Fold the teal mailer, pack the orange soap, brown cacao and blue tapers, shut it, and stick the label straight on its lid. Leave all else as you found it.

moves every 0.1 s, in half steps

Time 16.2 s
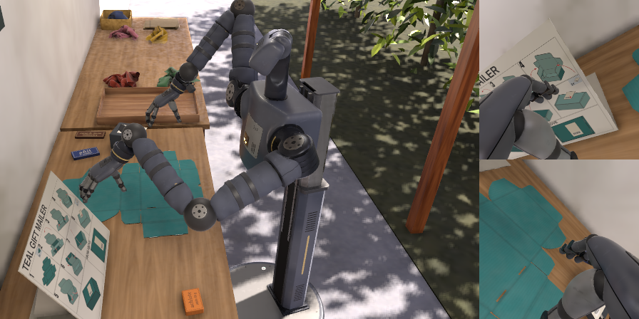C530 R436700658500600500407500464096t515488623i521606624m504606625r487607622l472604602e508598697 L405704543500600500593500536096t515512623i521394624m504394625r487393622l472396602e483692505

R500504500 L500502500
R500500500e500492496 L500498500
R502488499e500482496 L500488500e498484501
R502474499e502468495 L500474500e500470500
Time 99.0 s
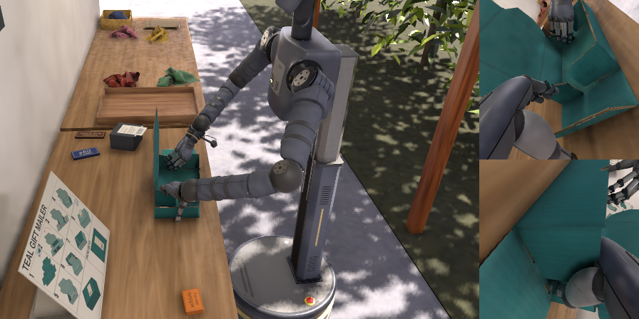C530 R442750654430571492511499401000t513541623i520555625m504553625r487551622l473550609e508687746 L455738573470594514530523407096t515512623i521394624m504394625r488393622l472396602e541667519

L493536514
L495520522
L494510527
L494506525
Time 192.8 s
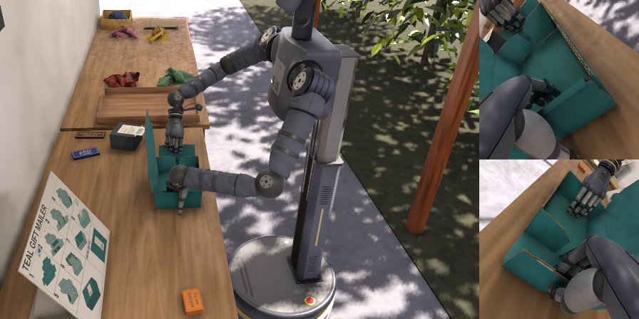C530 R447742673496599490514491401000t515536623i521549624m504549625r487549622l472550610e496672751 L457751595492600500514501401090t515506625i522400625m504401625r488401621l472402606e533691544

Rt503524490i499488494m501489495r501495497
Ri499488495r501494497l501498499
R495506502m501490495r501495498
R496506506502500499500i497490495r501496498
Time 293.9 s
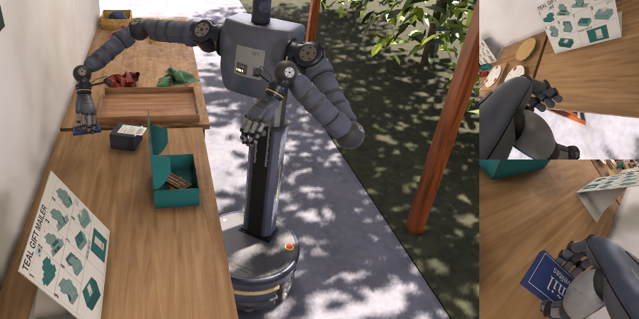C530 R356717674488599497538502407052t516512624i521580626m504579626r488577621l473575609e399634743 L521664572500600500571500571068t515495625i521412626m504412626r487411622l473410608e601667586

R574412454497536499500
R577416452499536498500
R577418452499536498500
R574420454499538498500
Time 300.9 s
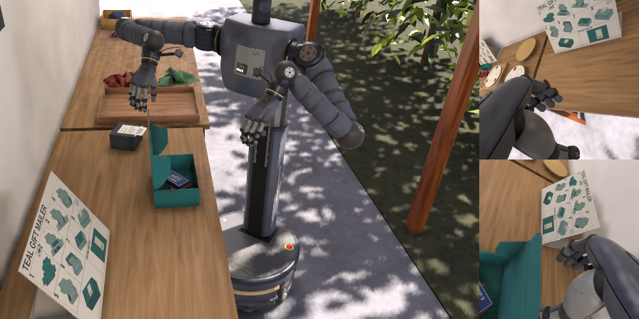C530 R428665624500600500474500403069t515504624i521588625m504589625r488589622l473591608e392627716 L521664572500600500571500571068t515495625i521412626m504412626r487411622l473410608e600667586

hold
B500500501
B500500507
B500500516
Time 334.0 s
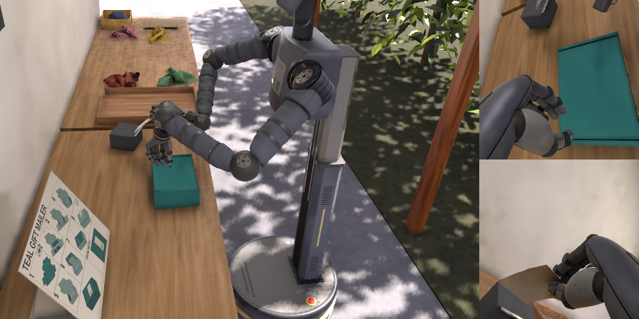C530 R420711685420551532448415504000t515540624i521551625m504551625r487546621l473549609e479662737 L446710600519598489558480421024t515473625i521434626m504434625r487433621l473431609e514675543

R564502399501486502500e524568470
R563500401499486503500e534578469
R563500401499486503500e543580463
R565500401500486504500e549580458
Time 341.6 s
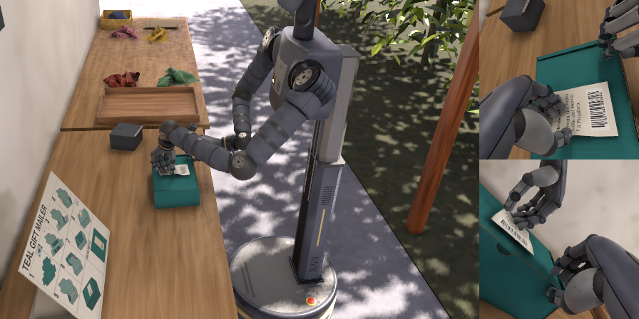C530 R464735649434574512425436484017t514530624i521562625m504563625r487563621l472565609e512698727 L446731619518598489558481421025t514469623i521427627m504431627r488433622l473431609e512684557

Rt501501500 L527520506t501497499i501500500
L533520505i501502500m500495502
L538520507t505500501i500503500
Rt503502500 L541520508t508502502i500503499m500497502
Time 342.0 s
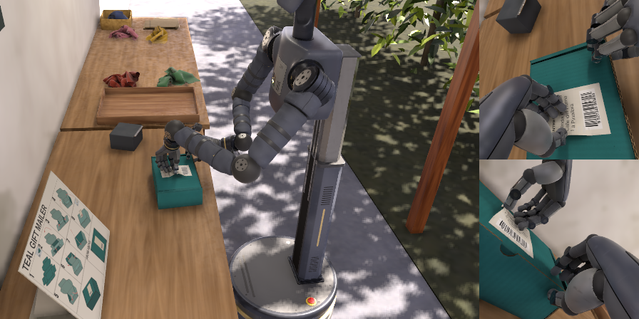C530 R464735649434574512425436484018t511529624i521562625m504563625r487563621l472565609e513699727 L451731620517598489558481421022t509467622i521430627m504432626r488433622l473431609e515685555

Rt505503500 L543518509t509503502i500503499
L541518508t511503502i500502499m500495502
Rt509505499 L539516509t512503501i500502499
Rt510507499 L537514510t513502500
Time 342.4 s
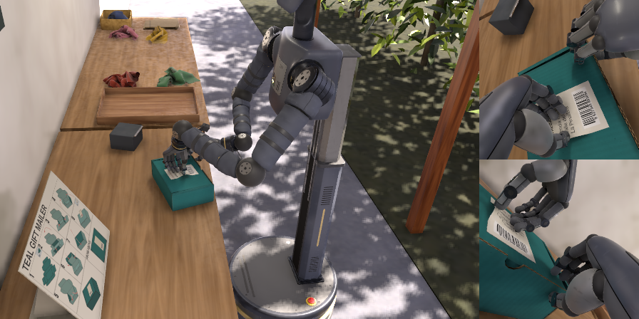C530 R464736649434574512425436484021t509527624i521562625m504563625r487563621l472565609e513699727 L457732621518598489558480421023t510473624i521434625m504436625r488433622l473431609e519687553

Rt512508499 L535514509t513500500m501492503
Rt513509499 L529512507t514499500m501491503
Rt514510499 L526512508t513497500
Rt515510498 L519512507t513496500m500490503
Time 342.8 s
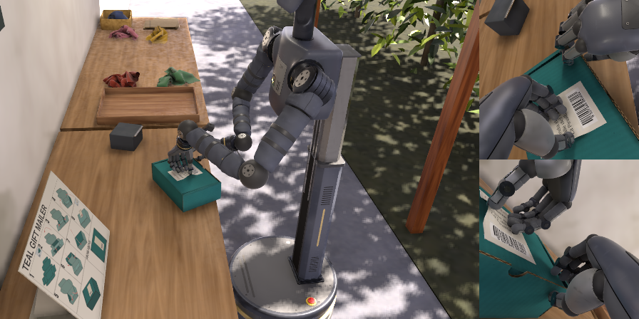C530 R464736650434574513425436484020t510528625i521562625m504563625r487563621l472565609e513698727 L461732622518598488558480421026t515476625i521434625m504436625r488433622l473431609e521688552

Rt515511498 Lm500489503
Rt513510498 Lt505495499
Rt512510498 Lm500489504
Lt502495499
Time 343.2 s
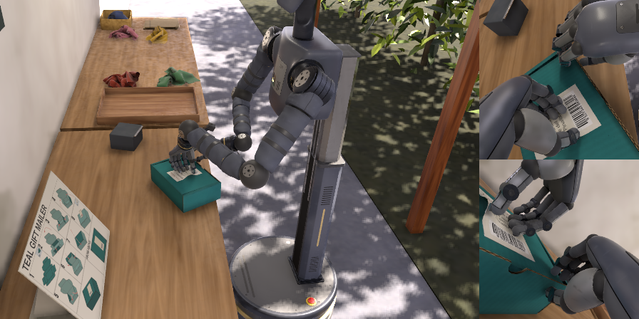C530 R463736650434574513425436484017t516531625i521563625m504563625r487563621l472565609e512698727 L462732622518598489558480421025t525475625i521434625m504435624r488433622l473431609e522688552

Lt499495499m500489504
R499500492 Lt498495499
R503478503 L504496500t497494499
R510452522t508508497 L507478501498498496500t496494499
R509436559e496468565 L518470505497486497500t495496499m500492503
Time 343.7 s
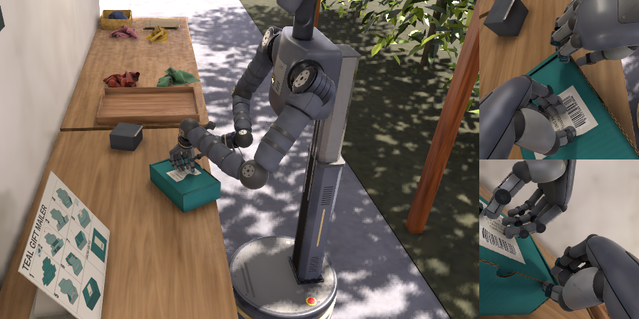C530 R464732651434574512425436484012t523535624i521563625m504563625r487563621l472565609e513697730 L463730622519597489558479421025t521470624i521434625m504428627r488433622l473431609e521688552

R509434593t495498500e498446593 L534472511495472498500t493500500m500504499
R507434609t492493502e506430605 L543480513495466498500t494502500m500509498
R507436609t492493502e512418604 L539488513496470500500m500509497
R505444599e514416595 L526496508496480500500t499503500
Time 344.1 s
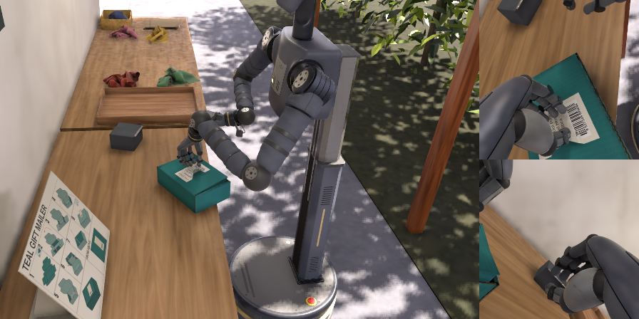C530 R466718671434574511425436484013t519534623i521563625m504563625r487563621l472565609e514683752 L470725625523597490572476435021t513468624i521434625m504431627r488433622l473431609e524690552

R503452584 Lt500504501
R501472552 Lt502503501
R500492520t499499500
hold
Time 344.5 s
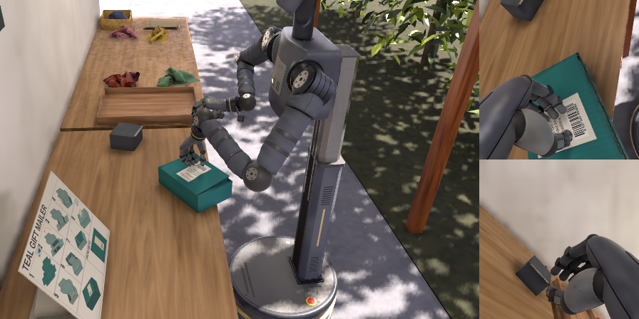C530 R467709686434574512425436484016t516532624i521563625m504563625r487563621l472565609e516671763 L472724626523597490576475440024t514473624i521434625m504434625r488433622l473431609e525691553

R499502498
hold
L500502500
L511500500502502504500
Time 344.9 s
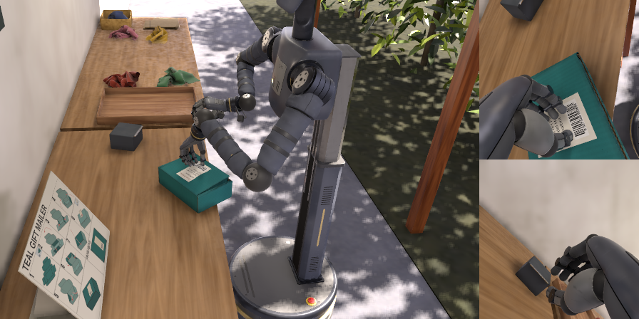C530 R467709686434574512425436484016t515531624i521563625m504563625r487563621l472565609e516671763 L472724625523597490576475440024t515473625i521434625m504434625r488433622l473431609e525691553

L540496497505504511500
L573492496508506518500
L596488494513510525500
L608490495513512525500
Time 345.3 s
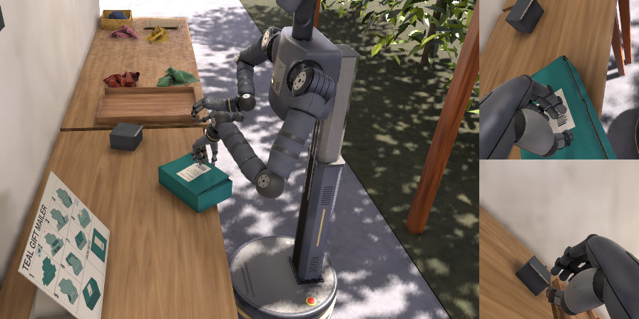C530 R466709686434574512425436484016t515531624i521563625m504563625r487563621l472565609e516671763 L485722625510599495575489435024t515473625i521434625m504434625r488433622l473431609e537692544

L612498500510512517500
L607514504507510510500
L596534509502510505500
L579554510501510502500
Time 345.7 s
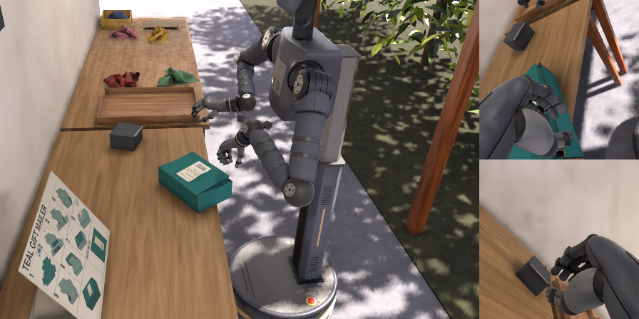C530 R467709686434574512425436484016t515531624i521563625m504563625r487563621l472565609e516671763 L508725626500600500570500429024t515473625i521434625m504434625r488433622l473431609e557692536

L553574500
L527582492499502498500
L510574493
L501556497
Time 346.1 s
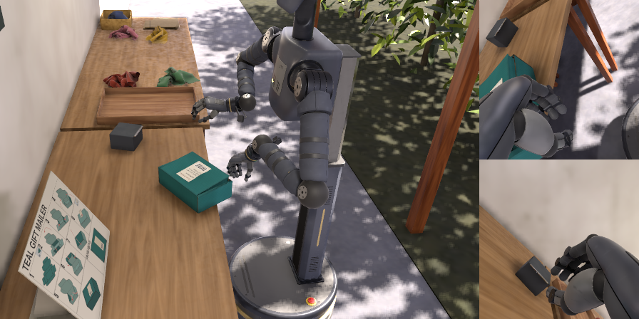C530 R467709686434574512425436484016t515531624i521563625m504563625r487563621l472565609e516671763 L516738625500600500568500427024t515473625i521434625m504434625r488433622l473431609e567691535

L500530500
L498508501
hold
hold
hold
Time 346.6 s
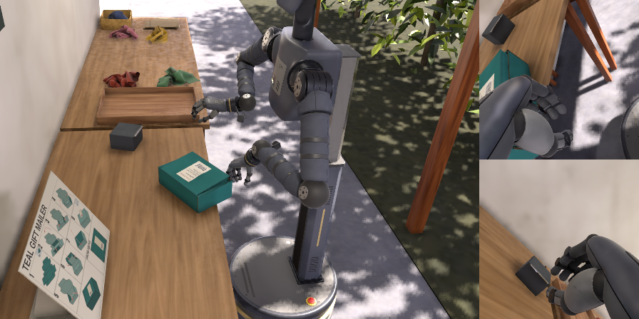C530 R467709686434574512425436484016t515531624i521563625m504563625r487563621l472565609e516671763 L515744625500600500568499427024t515473625i521434625m504434625r488433622l473431609e567692536

L490502492
L480502480501500502500e483484481
L474502472501504502500e478476475
L471502469500508500500
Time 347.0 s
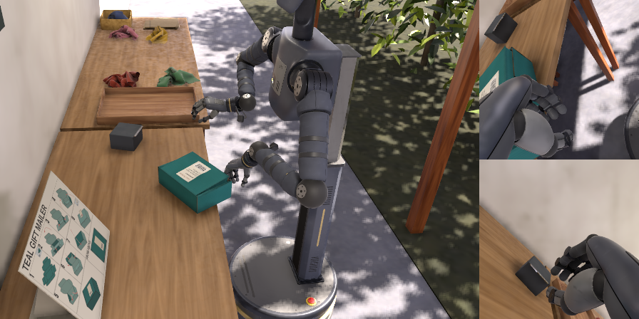C530 R467709686434574512425436484016t515531624i521563625m504563625r487563621l472565609e516671763 L512744622500600500567500426024t515473625i521434625m504434625r488433622l473431609e564689532

L465502465500514500500
L459504462502520499500l499500500
L453504460502524499500
L451502459500524500500l498500500
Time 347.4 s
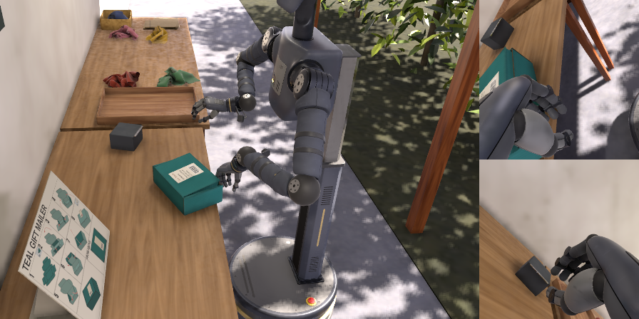C530 R467709686434574512425436484016t515531624i521563625m504563625r487563621l472565609e516671763 L505744615500600500558500419024t515473625i521434625m504434625r488433622l474431609e556681526

L450502461500524500500
L449502466499522498500l498499501
L455502472499522498500
L459502477500522500500
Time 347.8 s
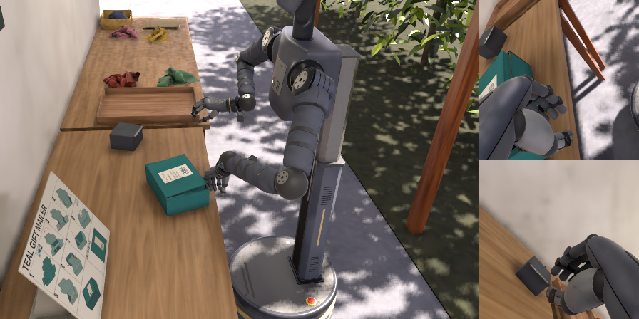C530 R467709686434574512425436484016t515531624i521563625m504563625r487563621l472565609e516671763 L493744606500600500541500409024t515473625i521434625m504434625r488433622l472431610e546674522

L468502482500518500500
L477500488502512499500
L494498496502508499500
L507494501l500500499
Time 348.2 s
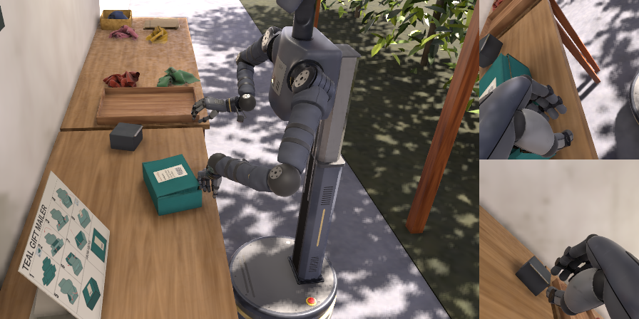C530 R467709686434574512425436484016t515531624i521563625m504563625r487563621l472565609e516671763 L488743604500600501531501405024t515473625i521434625m504434625r488433622l472431610e541672522

L515474504
L512450503l501500500
L505430502
L502422499
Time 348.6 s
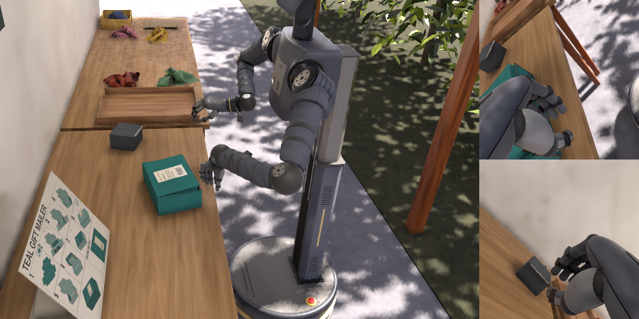C530 R467709686434574512425436484016t515531624i521563625m504563625r487563621l472565609e516671763 L490733605500600501531501405024t515473625i521434625m504434625r488433622l472431609e542668519

L495430498
L492446497
L493470499
hold
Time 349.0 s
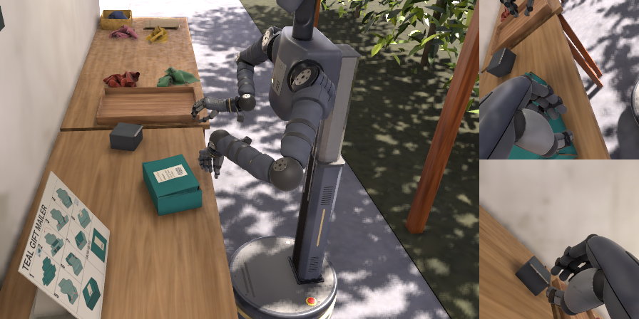C530 R467709686434574512425436484016t515531624i521563625m504563625r487563621l472565609e516671763 L489721604500600500531500405024t515473625i521434625m504434625r488433622l473431610e541663517

L500502500
hold
hold
hold
L470502502494496496500t500508500i500491501m500492500r500492500l500492500
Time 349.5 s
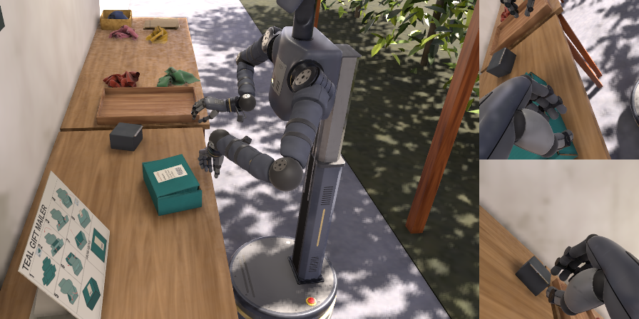C530 R467709686434574512425436484016t515531624i521563625m504563625r487563621l472565609e516671763 L488721604500600500531500405025t515473625i521434625m504433625r488433622l473430610e541663517

L440502503490494492500t500513500i500487501m500487500r500489500l500488500
L417500505486492489500r500489500l500489499e423502534
L405500503485492487500
L402500502485492487500l500498500
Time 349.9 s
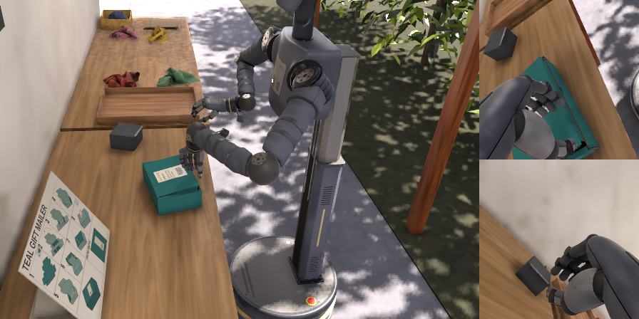C530 R466709686434574512425436484016t515531624i521563625m504563625r487563621l472565609e516671763 L470720604510599490536487408049t515485625i521421626m504421626r488420622l473418609e526665525

L407504502483492488500
L418522504485492491500
L435540503490494493500
L465546500494498496500
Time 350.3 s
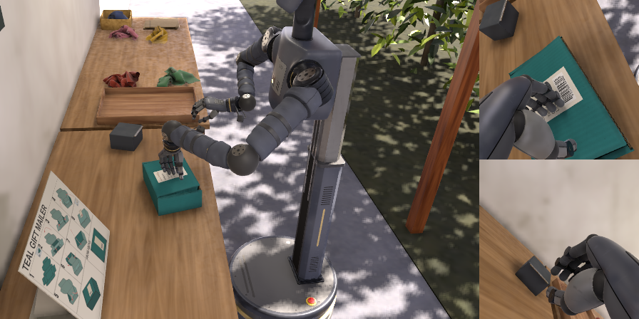C530 R466709686434574512425436484016t515531624i521563625m504563625r487563621l472565609e516671763 L454726605518597482539476411050t515486625i521421626m504421626r488420622l473418609e512666537

L488544499
L499538498
L502530499
L502518499
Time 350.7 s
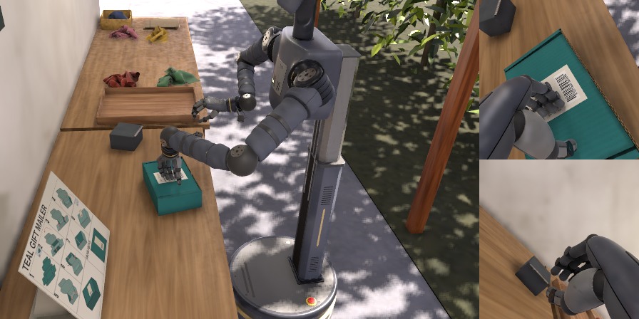C530 R467709686434574512425436484016t515531624i521563625m504563625r487563621l472565609e516671763 L453731605517597482539477411048t515486625i521423626m504423624r488422621l473418609e511668540

Lm500497501
Li499498500m500496501
Li499497500r499497500
Li499496500m500495502
L502516495m500494502
Lm500494502r500497501
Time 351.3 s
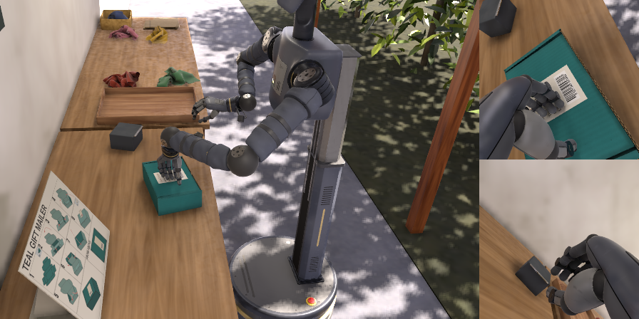C530 R467709686434574512425436484016t515531624i521563625m504563625r487563621l472565609e516671763 L453731605516597482539477411048t515486625i521422625m504423624r487421621l473418609e511668540

R496504500 Li500496500m500493502
Lr500497501
Li500496500m499492502
Li500496500
Lm499491503
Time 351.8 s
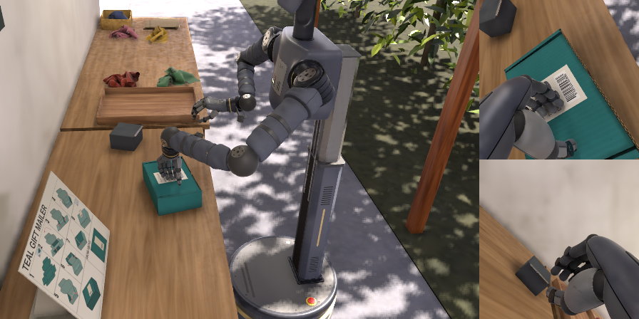C530 R467709686434574512425436484016t515531624i521563625m504563625r487563621l472565609e516671763 L453731605516597482539477411049t515486625i521421625m504423624r487420622l473418609e511668540

L501510497498498496500
L500496496
L503486503i500500501m500491503r500498500
L507482516i500502500m500493501r500501500
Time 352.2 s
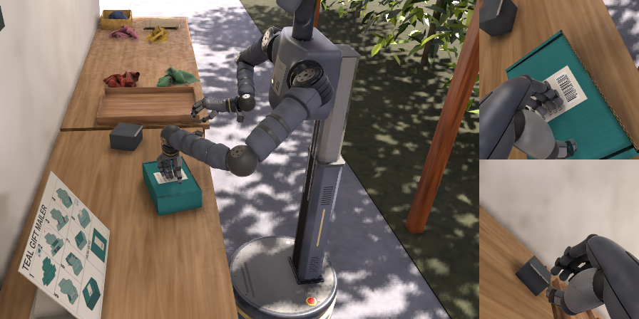C530 R466709686434574512425436484016t515531624i521563625m504563625r487563621l472565609e516671763 L454729605518597482540476411054t515486625i521418625m504415627r487418622l473418609e511668539

L515486528i500503500m500502499
L522496534m500506498r500502500
L521508532m500506498
R499502498 L514520522
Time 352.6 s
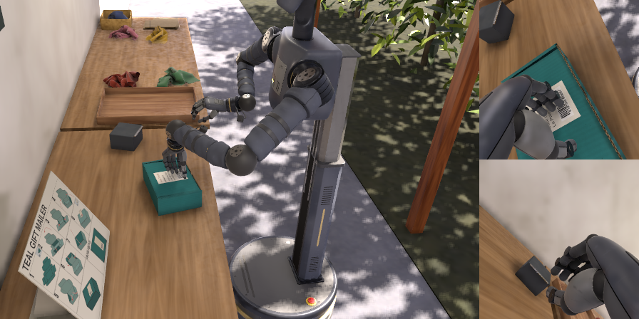C530 R466709686434574512425436484016t515531624i521563625m504563625r487563621l472565609e516671763 L458728611518597482540476411051t515486625i521421625m504419625r487420622l473418609e510669541

L507526510e498502505
L502524504
L501518502
L502518499r500499500
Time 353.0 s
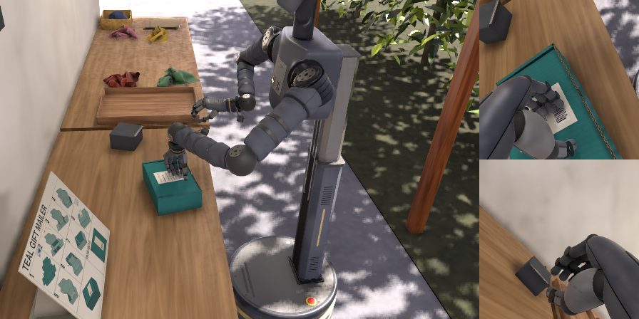C530 R467709686434574512425436484016t515531624i521563625m504563625r487563621l472565609e516671763 L458731613517597482540477411048t515486625i521422625m504423624r487422622l473418609e510669542

L501518497m500497502
Lr500497500
L502518495i501497501m500495502
Lm500494502r500496500
hold
Rt500491500i500509500m500509500r500509500l500509500 L503506497t500507500i500488500m500485502r500489500l500493500
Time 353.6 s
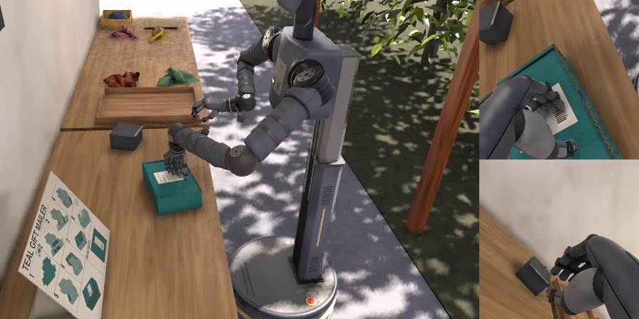C530 R467709686434574512425436484016t515531624i521563625m504563625r487563621l472565609e516671763 L458731613516597483540478411048t515486625i521423625m504424624r487420621l473418609e511669542

Rt500483500i500517500m500516500r500513500l501515500 L505482496t500515500i500478499m500480502r501483499l500487497
Rt500480500i500520500r500519500l500517500 L507454490i500477498m500477501r501485499l500489497
Rm500513500r500514500l501510500 L513432476i500492500m500486499r500493500
Rr500509500l500505500 L526432455499502498500i500503501m500499499r499500501
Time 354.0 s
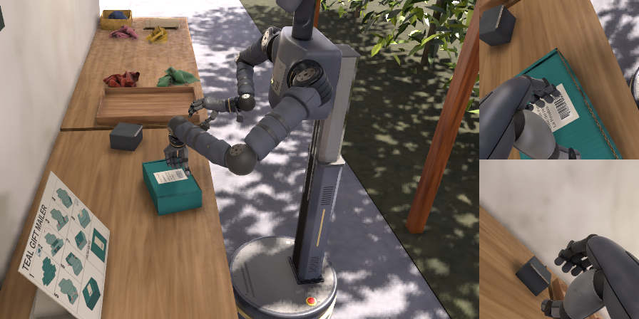C530 R466709686434574512425436484055t515511624i521583625m504579625r487582622l473583609e516671763 L460722611518597482540476411085t515500625i521400624m504400626r488403621l473405607e511666538

Rl500504500 L536448433i500506501m500505500
L543462419m500505500
L543468415m500503500
L543468415
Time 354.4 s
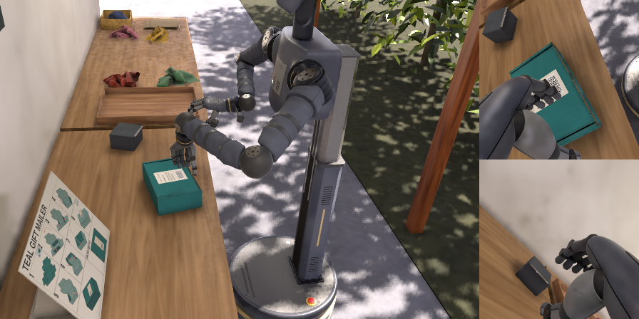C530 R466709685434574512425436484060t515509624i521584625m504584625r487585622l473587609e516671763 L468712594517597482539476411081t515501625i521406626m504405626r487405622l473404607e522659524

L544468417
L540470423
L532476435
L521484458
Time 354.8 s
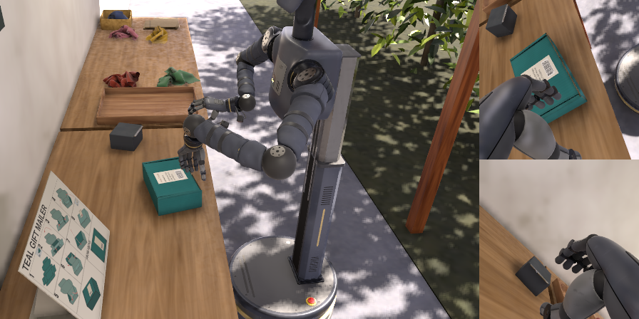C530 R466709686434574512425436484060t515509624i521584625m504584625r487585622l473587609e516671763 L477705578517597482539476411080t515501625i521406626m504406625r487405622l473404607e536652514

L510496482
hold
L498502501
hold
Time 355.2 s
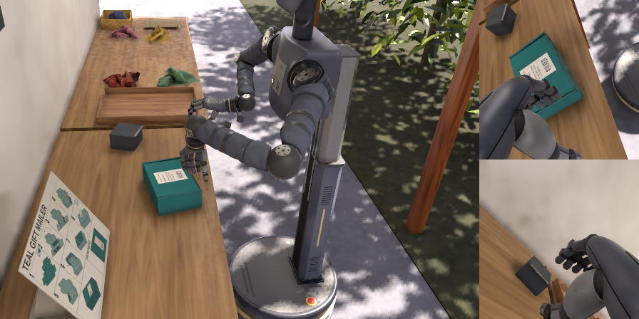C530 R466709686434574512425436484060t515509624i521584625m504584625r487585622l473587609e516671763 L478704575518597481539476411080t515501625i521406626m504406625r487405622l473404607e538651513

hold
hold
R503502501
R503502501
